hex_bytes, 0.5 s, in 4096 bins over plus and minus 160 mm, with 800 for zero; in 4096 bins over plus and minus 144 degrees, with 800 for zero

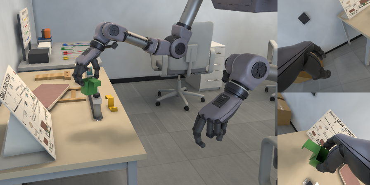R -214 372 1179, 0 100 0, -78 0 -62, 51, tips 14 14 124, 23 79 125, 5 80 125, -12 42 56, -28 40 51. L 195 404 735, 0 100 0, 92 0 40, 47, tips 15 -16 125, 23 -77 126, 5 -78 126, -11 -40 66, -27 -38 59. Base. Camera 1336, 0 34 94, 100 1 0

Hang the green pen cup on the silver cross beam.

3F34B97EE8008029E7A05800800800800800800800800800800800800800800800800800800800800800844800800800800800800800800800800800800800800800800800800
